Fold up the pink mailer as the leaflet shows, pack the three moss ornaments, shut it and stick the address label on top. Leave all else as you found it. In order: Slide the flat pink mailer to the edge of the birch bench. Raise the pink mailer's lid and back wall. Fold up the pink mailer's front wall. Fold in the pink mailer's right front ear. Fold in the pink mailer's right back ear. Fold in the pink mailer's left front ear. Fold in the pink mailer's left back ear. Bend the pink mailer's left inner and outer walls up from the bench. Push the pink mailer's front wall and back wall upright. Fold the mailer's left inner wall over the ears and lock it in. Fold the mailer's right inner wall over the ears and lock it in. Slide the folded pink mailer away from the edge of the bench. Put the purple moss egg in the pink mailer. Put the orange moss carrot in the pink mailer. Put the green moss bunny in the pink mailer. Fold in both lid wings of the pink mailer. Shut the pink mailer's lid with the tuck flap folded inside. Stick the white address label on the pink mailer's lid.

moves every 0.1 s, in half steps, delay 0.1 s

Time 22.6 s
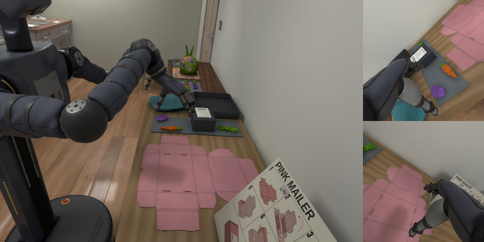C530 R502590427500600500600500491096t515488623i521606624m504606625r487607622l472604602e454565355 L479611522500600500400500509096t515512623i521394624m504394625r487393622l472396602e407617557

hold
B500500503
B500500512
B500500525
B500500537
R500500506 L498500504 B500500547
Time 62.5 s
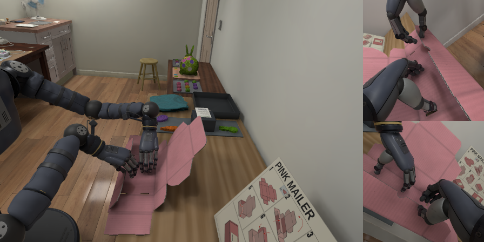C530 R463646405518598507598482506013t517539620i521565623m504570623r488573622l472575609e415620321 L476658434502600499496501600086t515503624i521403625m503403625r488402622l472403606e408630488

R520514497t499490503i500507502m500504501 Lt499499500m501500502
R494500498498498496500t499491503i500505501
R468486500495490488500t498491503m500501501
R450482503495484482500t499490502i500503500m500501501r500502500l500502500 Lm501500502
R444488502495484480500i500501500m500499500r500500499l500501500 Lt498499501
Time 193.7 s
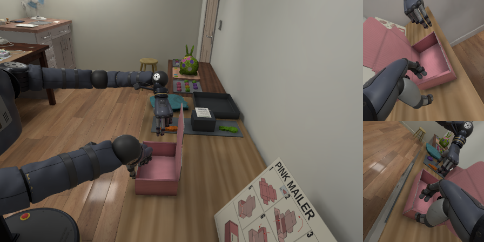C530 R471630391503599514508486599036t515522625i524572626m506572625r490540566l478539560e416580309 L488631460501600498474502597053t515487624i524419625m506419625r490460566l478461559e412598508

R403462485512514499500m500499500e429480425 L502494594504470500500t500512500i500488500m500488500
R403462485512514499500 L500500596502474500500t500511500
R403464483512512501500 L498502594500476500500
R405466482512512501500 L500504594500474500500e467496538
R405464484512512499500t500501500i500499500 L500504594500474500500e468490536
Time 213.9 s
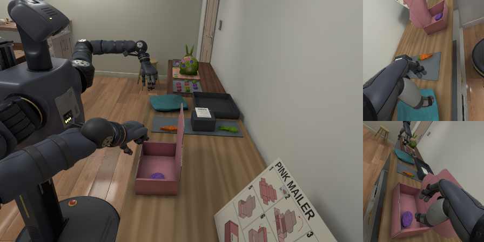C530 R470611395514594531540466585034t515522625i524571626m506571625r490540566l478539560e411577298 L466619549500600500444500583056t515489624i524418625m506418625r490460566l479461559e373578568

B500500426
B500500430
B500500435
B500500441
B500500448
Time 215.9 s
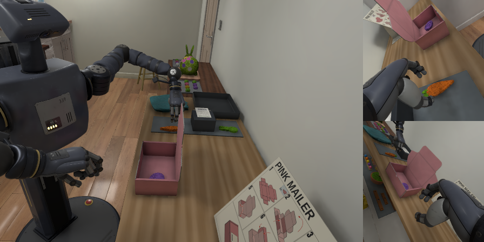C530 R446611361526594523571466561034t515522625i524571626m506571625r490540566l478539560e348577296 L501641505500600500480500598056t515489624i524418625m506418625r490460566l479461559e428578557

hold
hold
hold
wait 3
L500528496500504500500
L500556494500510500500
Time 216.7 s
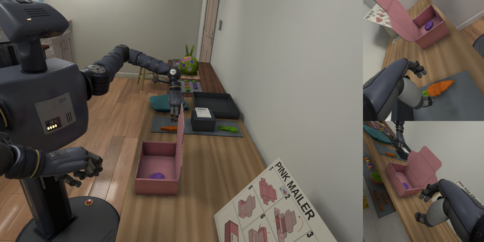C530 R446611361526594523571466561034t515522625i524571626m506571625r490540566l478539560e348577296 L501641505500600500480500598056t515489624i524418625m506418625r490460566l479461559e428578556

L500558496
L500546500
L498540500
L498536500
L500522500500502500500
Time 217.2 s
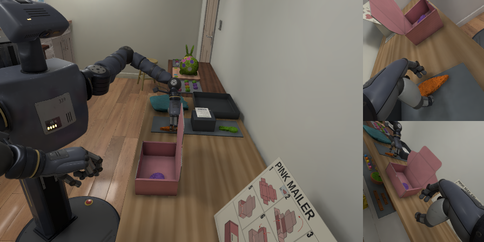C530 R446611361526594523571466561034t515522625i524571626m506571625r490540566l478539560e348577296 L501655504500600500484500599056t515489624i524418625m506418625r490460566l479461559e432579556

hold
L500500500
Lt500496500i500504500m500504500
Lt500495500i500505500m500505500
Li500505500m500505500
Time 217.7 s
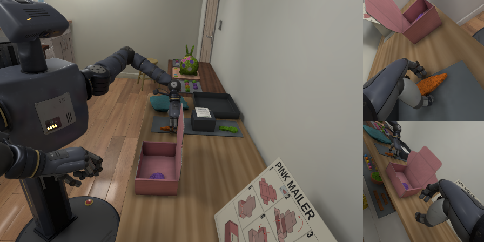C530 R446611361526594523571466561034t515522625i524571626m506571625r490540566l478539560e348577296 L501657504500600500485500599053t515487624i524420625m506420625r490460566l479461559e434580556

Lt500496500i500505500m500505500
Lt500496500i500505500m500505500
Lt500496500i500505500m500505500
Lt500496500i500505500m500505500
Lt500496500i500505500m500505500
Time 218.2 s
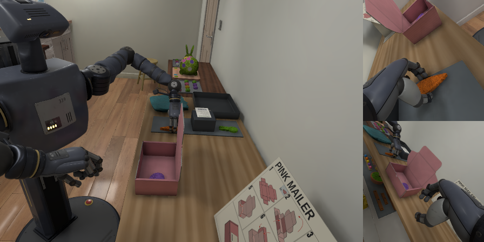C530 R446611361526594523571466561034t515522625i524571626m506571625r490540566l478539560e348577296 L501657504500600500485500599039t515481624i524427625m506428625r490460566l479461559e434580556

Lt500496500i500505500m500505500
Lt500496500i500505500m500505500
Lt500501500i500505500m501500500
Li500503500
Lt500494499m500503499
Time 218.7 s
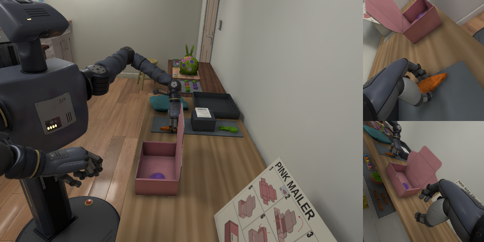C530 R446611361526594523571466561034t515522625i524571626m506571625r490540566l478539560e348577296 L501657504500600500485500599032t515480625i524434626m506431626r490460566l479461559e434580556

Lt501487498i499502499m499506498r500499498l500500498
Lt501483497i499504499m499508498r500500497
Lt501486497i499505498l501500497
Lt500486497i499507498m500508497r500500497
Lt500487497r500500497l501499498
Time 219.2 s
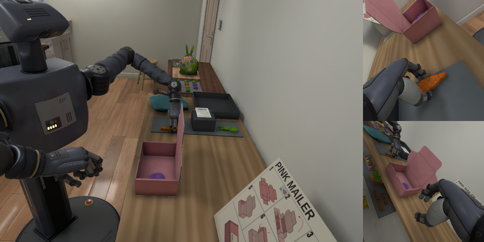C530 R446611361526594523571466561034t515522625i524571626m506571625r490540566l478539560e348577296 L501657504500600500485500599029t516476624i524434625m506433626r490460563l479461557e434580556

Ll500500498
Lm500507498r500500497l500500498
hold
Lr500499497l500499498
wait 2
Lr500499498l500499498
hold
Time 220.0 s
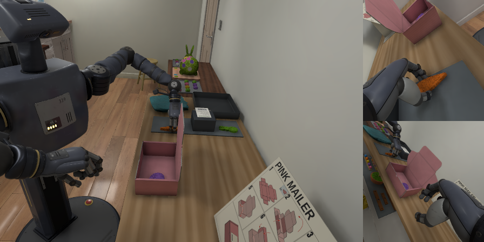C530 R446611361526594523571466561034t515522625i524571626m506571625r490540566l478539560e348577296 L501657504500600500485500599028t515476624i523434625m506433625r490459558l479459553e434580556

L500496500
L500474500r499498499
L500446500
L500420500
L498406496
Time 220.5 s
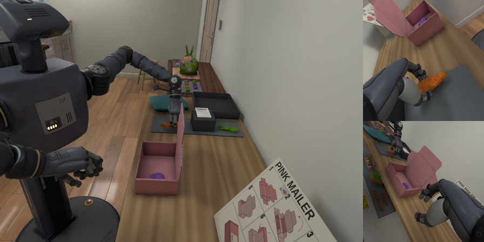C530 R446611361526594523571466561034t515522625i524571626m506571625r490540566l478539560e348577296 L501649504500600500485500599028t515476624i523434625m506433625r490457556l478458551e432579556

L492412473
L487430449
L481460425
L476484406500500500500
L475494400e539508493
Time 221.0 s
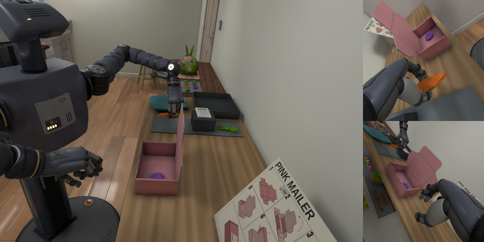C530 R446611361526594523571466561034t515522625i524571626m506571625r490540566l478539560e348577296 L498631491500600500485500599028t515476624i523434625m506433625r490457556l478458551e430577556

L475496400e547514491
L475496400
L477496398500502500500
L483502399
L489506397
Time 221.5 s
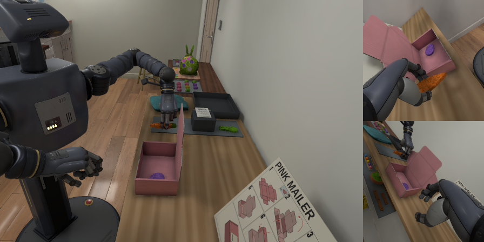C530 R446611361526594523571466561034t515522625i524571626m506571625r490540566l478539560e348577296 L492630463500600501486499599028t515476624i523434625m506433625r490457556l478458551e444580553

L495510397498500500500
L499514398
L501516398
L502514406
L502508442
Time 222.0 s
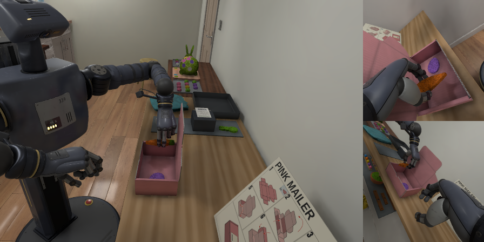C530 R446611361526594522571466561034t515522625i524571626m506571625r490540566l478539560e348577296 L491633435500600500486500599028t515476624i523434625m506433625r490457556l478458551e472591538

L499502482
L498500502
hold
hold
hold
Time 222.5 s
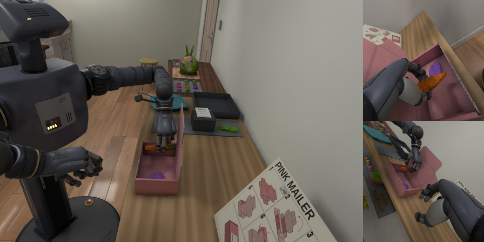C530 R446611361526594523571466561034t515522625i524571626m506571625r490540566l478539560e348577296 L491634430500600500486500599028t515476624i523434625m506433625r490457556l478458551e478594532

L500530500
L500560500
L500570502
L500568502
L500558500e500506498
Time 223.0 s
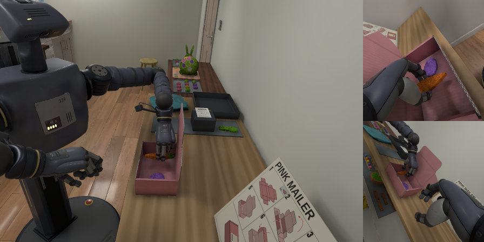C530 R446611361526594523571466561034t515522625i524571626m506571625r490540566l478539560e348577296 L492646430500600500486500599028t515476624i523434625m506433625r490457556l478458551e477597533

L498546500
L500536500
L500530500t500491498i500504499m500506498
L500516500t500497500i500501500m500502500
Lt500501500i500499500m500499500
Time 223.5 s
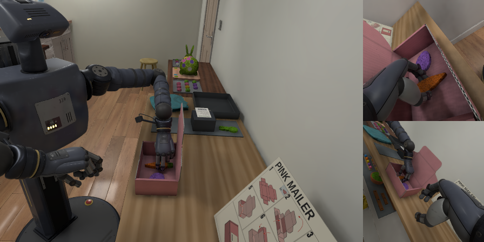C530 R446611361526594523571466561034t515522625i524571626m506571625r490540566l478539560e348577296 L492658430500600500486500599028t515477624i524434625m507433625r490457556l478458551e477599532

Lt500502500i500498500m500498500
Lt500503500i500496500m500496500
Lt500503500i500496500m500496500
Lt500505500i500493500m500493500r500502504l500502504
Lt500502500i500494500m500495500r500501504l500501503
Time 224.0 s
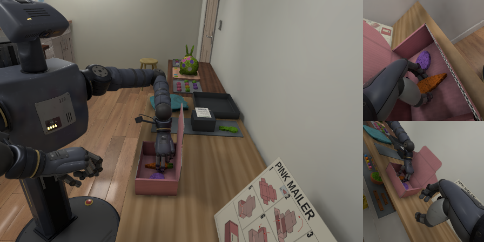C530 R446611361526594523571466561034t515522625i524571626m506571625r490540566l478539560e348577296 L492658430500600500486500599037t515481625i524430625m507428626r490457556l478458551e477599532

Lr500502507l501502506
Ll501501504
Lr500500504l500500503
Lr500500502l500500502
Lr500500502
hold
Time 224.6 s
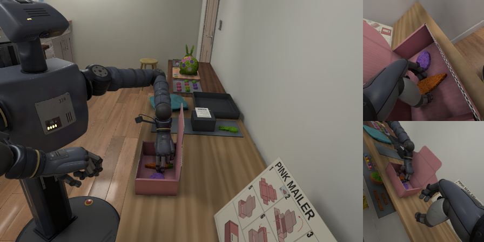C530 R446611361526594523571466561034t515522625i524571626m506571625r490540566l478539560e348577296 L492658430500600500486500599043t515482624i524425625m507424626r490459564l478461558e477599532

Lr500500502l501500501
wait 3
L500474500
L500444500
L500418500
L500406504t500502500i500498500m500498500
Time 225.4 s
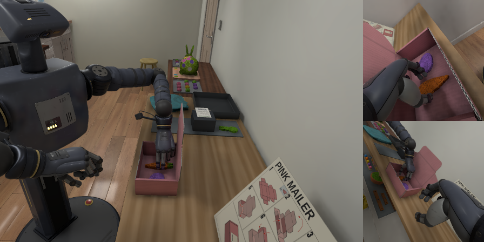C530 R446611361526594523571466561034t515522625i524571626m506571625r490540566l478539560e348577296 L492652430500600500486500599043t515482624i524425625m507424626r490459566l479461559e477597532

L498412524
L499428550t500504500i500496500m500497500
L497456576t500505500i500495500m500496500
L498482594t500503500i500497500
L497494602t500506500i500494500m500494499
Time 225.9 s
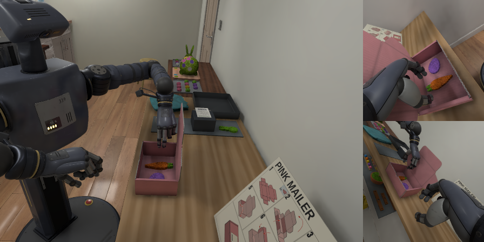C530 R446612361526594523571466561034t515522625i524571626m506571625r490540566l478539560e348577296 L491631440500600500486500599050t515486625i524421625m507421626r490459566l479461559e469589541

L497496604t500503500i500497500m500497499
L499496602t500508500i500492500m500493500e397468543
L501496600t500503500i500497500m500497500
L511496599500494500500t500508500i500492500m500492500
L526496596502484500500t500504500i500497500m500496500
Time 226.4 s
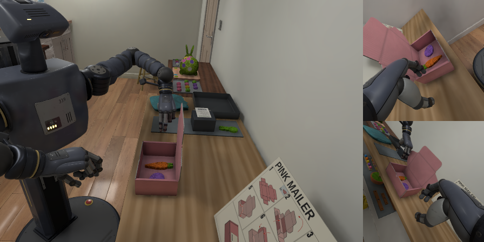C530 R446611361526594523571466561034t515522625i524571626m506571625r490540566l478539560e348577296 L490630469500600500486500599066t515493625i524413625m507413625r490459566l479461559e440579554

L545498579502474500500t500506500i500494500m500494500
L562500558500468502500i500497500
L570500539500464502500
L570500527502462500500
L569500521502464498500
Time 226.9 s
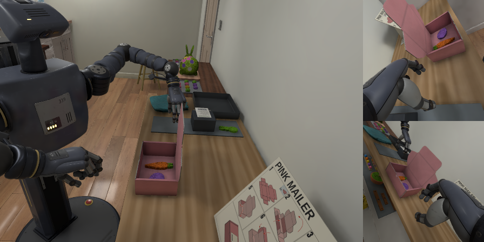C530 R446611361526594523571466561034t515522625i524571626m506571625r490540566l478539560e348577296 L503629488499600499461501592078t515500625i524407626m507407625r490459566l479461559e431576556

L567498519502464498500
L567500519500462500500
L569500521500462498500
L569500521500464498500
L567498519500464500500
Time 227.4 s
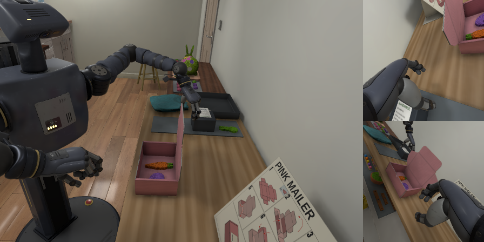C530 R446611361526594523571466561034t515522625i524571626m506571625r490540566l478539560e348577296 L522629494500600500431500573079t515500625i524407626m507406625r490459566l479461559e440575554

L565500518502464500500
L561500518502462498500
L555500516500462498500
L551500515500464498500
L547500515500464500500
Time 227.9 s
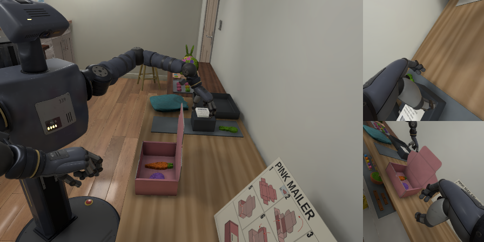C530 R446611361526594523571466561034t515522625i524571626m506571625r490540566l478539560e348577296 L540629500500600500410500544079t515500625i524407626m507406625r490459566l479461559e450579551

L545498513500462500500
L545500513502462498500
L545500513502464498500
L545500513500464500500
L545498513500462500500
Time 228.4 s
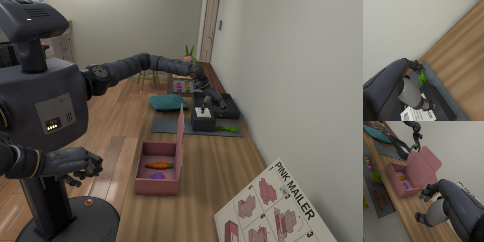C530 R446611361526594523571466561034t515522625i524571626m506571625r490540566l478539560e348577296 L553629504500600500401500510079t515500625i524407626m507406625r490459566l479461559e459584547

L545500513500462500500
L545500513502464498500
L545500513502464498500
L545498513500464500500e545518463
L545500513500464500500
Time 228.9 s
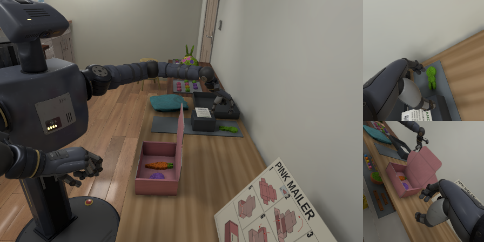C530 R446611361526594523571466561034t515522625i524571626m506571625r490540566l478539560e348577296 L565629508500600500403500474079t515500625i524407626m507406625r490459566l479461559e471591539

L545500513502464500500
L545500513502462500500
L545500513500462498500
L545506513500464498500
L543516513502466500500
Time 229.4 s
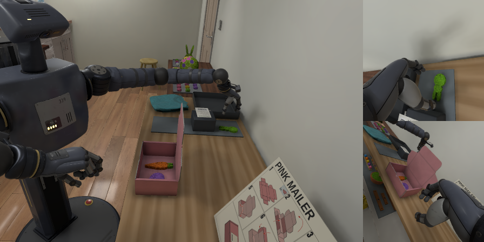C530 R446611361526594523571466561034t515522625i524571626m506571625r490540566l478539560e348577296 L578629512500600499419499442079t515500625i524407626m507406625r490459566l479461559e483595526

L534546508502474500500
L522568505502482500500
L510550505
L502518502500498498500
hold
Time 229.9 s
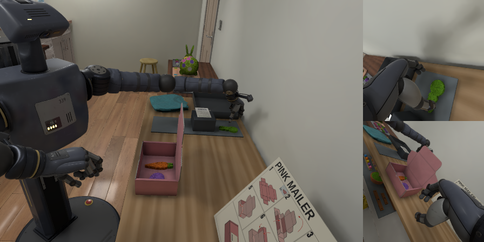C530 R446612361526594523571466561034t515522625i524571626m506571625r490540566l478539560e348577296 L586640514499600500433499426079t515500625i524407626m507406625r490459566l479461559e491599514

hold
hold
hold
L502530500
L504556498
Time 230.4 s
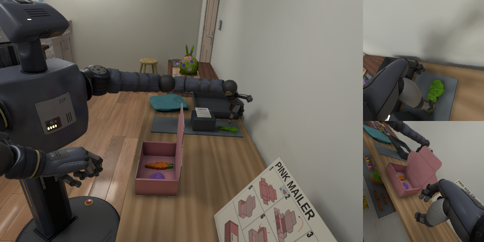C530 R446611361526594523571466561034t515522625i524571626m506571625r490540566l478539560e348577296 L586640514500600500433500426079t515500625i524407626m507406625r490459566l479461559e490599515

L506558498
L504546500
L500540500
L498536500
L498522498e500502500
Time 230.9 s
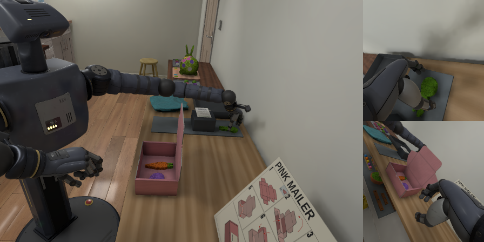C530 R446611361526594523571466561034t515522625i524571626m506571625r490540566l478539560e348577296 L587654514500600500433500426079t515500625i524407626m507406625r490459566l479461559e490604512

hold
hold
Lt500497500i500504500m500504500
L500500500t500496500m500505500
Li500504500
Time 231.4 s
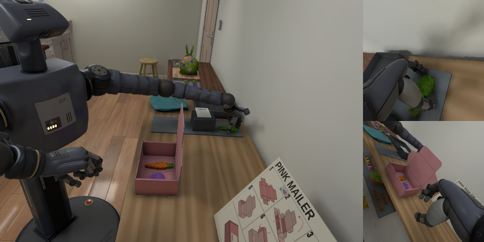C530 R446611361526594523571466561034t515522625i524571626m506571625r490540566l478539560e348577296 L587657514500600500433500426076t515499625i524409626m507408625r490459566l479461559e490605512

Lt500496500i500505500m500505500
Lt500496500m500505500
Lt500496500i500505500m500505500
Lt500496500i500505500m500505500
Lt500496500i500505500m500505500
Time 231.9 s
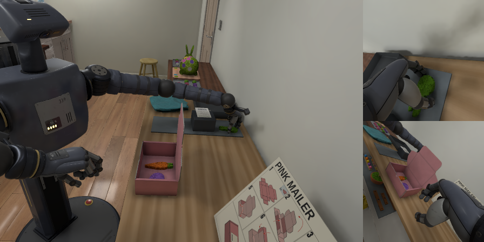C530 R446611361526594523571466561034t515522625i524571626m506571625r490540566l478539560e348577296 L587657514500600500433500426063t515493625i524415625m507416625r490459566l479461559e490605512

Lt500496500i500505500m500505500
Lt500496500i500505500m500505500
Lt500496500i500505500m500505500
Lt500496500i500505500m500505500
Lt500496500i500505500m500505500
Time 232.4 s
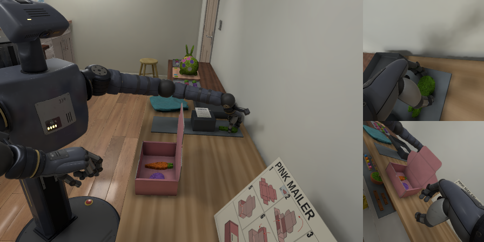C530 R446611361526594523571466561034t515522625i524571626m506571625r490540566l478539560e348577296 L587657514500600500433500426050t515487625i524423626m507423625r490459566l479461559e490605512

Lt500496500i500505500m500505500
Lt500501500i500502500m499500500
Lt501495499m500502499r500500499
Lt501489499i499503499m500503499r500500497l500500498
Lt501485498i499505499m500506498
Li499506499r500500497l501500497
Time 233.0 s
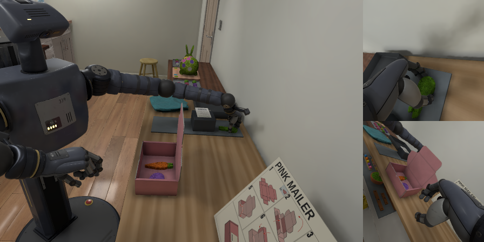C530 R446611361526594523571466561034t515522625i524571626m506571625r490540566l478539560e348577296 L587657514500600500433500426044t515485624i524426625m506426625r490459565l479461558e490605512

Lt500487498i500508499m500508498r500500497
Ll501499498
Lr500500497l500500498
Ll500500498
hold
Li499506499r500499497l500499498
hold
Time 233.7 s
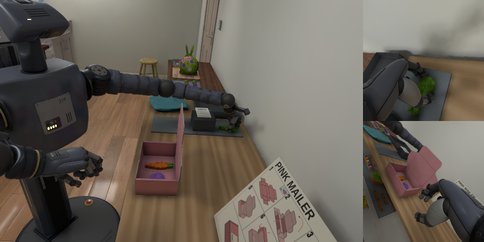C530 R446611361526594523571466561034t515522625i524571626m506571625r490540566l478539560e348577296 L587657514500600500433500426041t515483624i524428625m507428625r490460560l479460554e490605512

hold
Lt501488499r500499498l500499498
hold
hold
hold
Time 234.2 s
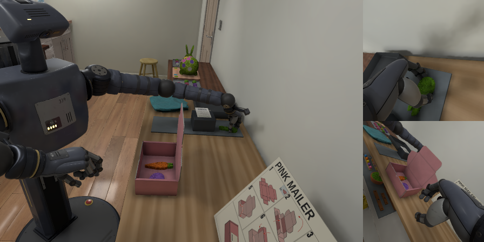C530 R446611361526594523571466561034t515522625i524571626m506571625r490540566l478539560e348577296 L587657514500600500433500426040t515483624i524428625m507428625r490458556l478459551e490605512

hold
L500474500
L500446500
L500422500
L498408502
L490408499500508500500
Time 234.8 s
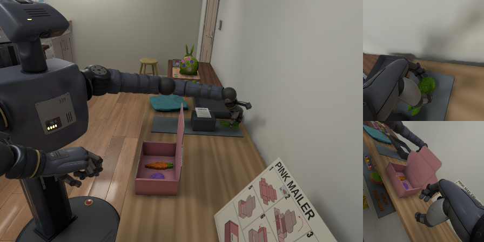C530 R446611361526594523571466561034t515522625i524571626m506571625r490540566l478539560e348577296 L587647514500600500433500426039t515483624i524428625m507428625r490458556l478459551e491601513

L478418495500516500500
L466446492500524500500
L457476489500532502500
L453494487500536502500
L453500487500536500500
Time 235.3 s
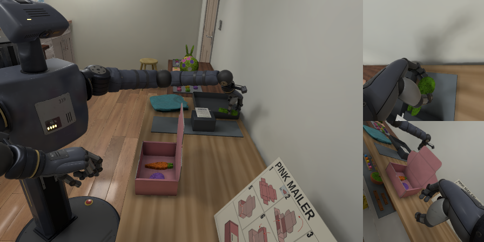C530 R446611361526594523571466561034t515522625i524571626m506571625r490540566l478539560e348577296 L580629512500600500421500439039t515482624i524428625m507428625r490458556l478459551e485596524

L453500487498536500500
L453500487498536502500
L453500487500536502500
L453500485500536500500
L453500487498536500500
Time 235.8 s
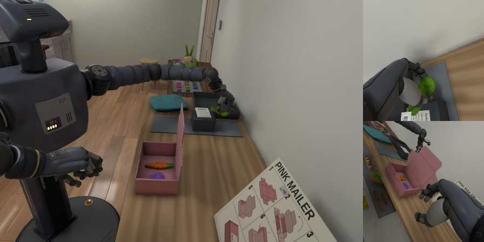C530 R446611361526594523571466561034t515522625i524571626m506571625r490540566l478539560e348577296 L567629508500600501405500470039t515482624i524428625m507428625r490458556l478459551e472592538

L453500487498536502500
L453500487500536502500
L453498487500536500500
L453498487498536500500
L453500487498534500500t502488498m499505499r499499499
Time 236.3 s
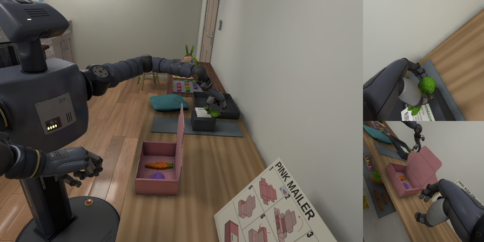C530 R446611361526594523571466561034t515522625i524571626m506571625r490540566l478539560e348577296 L554629504500600501400500504039t515482624i524428625m507428625r490458556l478459551e460584546

L453500489500534500500e461482519
L453500489500536502500
L451500487498536502500
L449500485498536500500
L445498484500536500500
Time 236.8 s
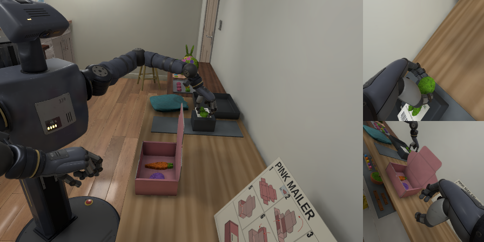C530 R446611361526594523571466561034t515522625i524571626m506571625r490540566l478539560e348577296 L540629500500600500407500538039t516482624i524428625m506428625r489457556l478459551e449579551

L439498484500536500500
L433500481500536502500
L431500479500536502500
L431500479500536502500
L429500481500536500500t500489498
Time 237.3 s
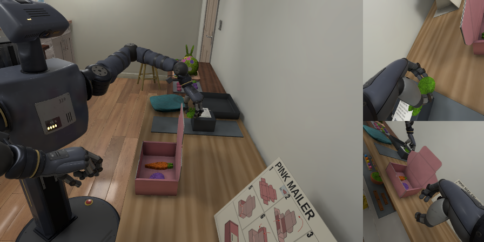C530 R446611361526594523571466561034t515522625i524571626m506571625r490540566l478539560e348577296 L523629495500600500426500567039t516482624i524428625m506428625r489457556l478459551e439574554

L429500481500536500500
L429500481500536502500
L429500479500536502500
L431500477500536500500
L430500469500536502500
